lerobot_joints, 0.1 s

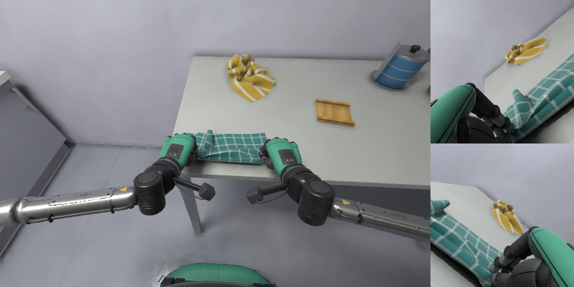R joints 42 61 -79 133 -20 -62 89, 438 -119 36, 46 9 -88, 88 12 47, 0, tips 15 41 125, 24 51 126, 6 49 126, -10 43 56, -22 42 51. L joints 44 55 -80 130 -20 -66 86, 442 90 34, 46 -8 -88, -87 13 -47, 0, tips 15 -34 125, 23 -47 125, 5 -47 126, -10 -43 56, -22 -42 51. Torso joints 263. Base. Head 3 46. Camera 124 4 490, 62 4 -79, 5 -100 -1
{"right_j1.pos": 41.9, "right_j2.pos": 61.3, "right_j3.pos": -78.5, "right_j4.pos": 132.7, "right_j5.pos": -19.8, "right_j6.pos": -61.9, "right_j7.pos": 88.8, "right_grip.pos": 0, "right_thumb_x.pos": 14.8, "right_thumb_y.pos": 40.7, "right_thumb_z.pos": 125.2, "right_index_x.pos": 24.3, "right_index_y.pos": 51.0, "right_index_z.pos": 125.9, "right_middle_x.pos": 6.2, "right_middle_y.pos": 49.2, "right_middle_z.pos": 125.7, "right_ring_x.pos": -10.1, "right_ring_y.pos": 43.2, "right_ring_z.pos": 55.9, "right_little_x.pos": -22.0, "right_little_y.pos": 42.0, "right_little_z.pos": 50.9, "left_j1.pos": 43.8, "left_j2.pos": 54.6, "left_j3.pos": -80.4, "left_j4.pos": 130.4, "left_j5.pos": -19.6, "left_j6.pos": -66.2, "left_j7.pos": 86.2, "left_grip.pos": 0, "left_thumb_x.pos": 14.7, "left_thumb_y.pos": -34.2, "left_thumb_z.pos": 124.8, "left_index_x.pos": 23.2, "left_index_y.pos": -46.9, "left_index_z.pos": 124.5, "left_middle_x.pos": 4.9, "left_middle_y.pos": -46.9, "left_middle_z.pos": 125.6, "left_ring_x.pos": -10.4, "left_ring_y.pos": -42.6, "left_ring_z.pos": 55.7, "left_little_x.pos": -22.1, "left_little_y.pos": -41.9, "left_little_z.pos": 50.8, "t1.pos": 263.5, "forward.pos": 0.0, "left.pos": 0.0, "turn_left.pos": 0.0, "pan.pos": 3.0, "tilt.pos": 45.9}

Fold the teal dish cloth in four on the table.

{"right_j1.pos": 40.5, "right_j2.pos": 61.9, "right_j3.pos": -79.0, "right_j4.pos": 133.1, "right_j5.pos": -21.8, "right_j6.pos": -62.0, "right_j7.pos": 89.8, "right_grip.pos": 0, "right_thumb_x.pos": 16.6, "right_thumb_y.pos": 61.7, "right_thumb_z.pos": 117.0, "right_index_x.pos": 21.2, "right_index_y.pos": 41.1, "right_index_z.pos": 122.0, "right_middle_x.pos": 5.3, "right_middle_y.pos": 40.9, "right_middle_z.pos": 121.0, "right_ring_x.pos": -10.3, "right_ring_y.pos": 43.4, "right_ring_z.pos": 55.8, "right_little_x.pos": -21.4, "right_little_y.pos": 41.2, "right_little_z.pos": 51.1, "left_j1.pos": 42.4, "left_j2.pos": 55.1, "left_j3.pos": -81.0, "left_j4.pos": 130.9, "left_j5.pos": -21.6, "left_j6.pos": -66.4, "left_j7.pos": 87.1, "left_grip.pos": 0, "left_thumb_x.pos": 16.7, "left_thumb_y.pos": -54.5, "left_thumb_z.pos": 118.0, "left_index_x.pos": 20.5, "left_index_y.pos": -38.9, "left_index_z.pos": 121.5, "left_middle_x.pos": 5.6, "left_middle_y.pos": -38.9, "left_middle_z.pos": 121.2, "left_ring_x.pos": -10.6, "left_ring_y.pos": -42.8, "left_ring_z.pos": 55.6, "left_little_x.pos": -21.4, "left_little_y.pos": -41.2, "left_little_z.pos": 51.2, "t1.pos": 263.5, "forward.pos": 0.0, "left.pos": 0.0, "turn_left.pos": 0.0, "pan.pos": 3.1, "tilt.pos": 45.9}
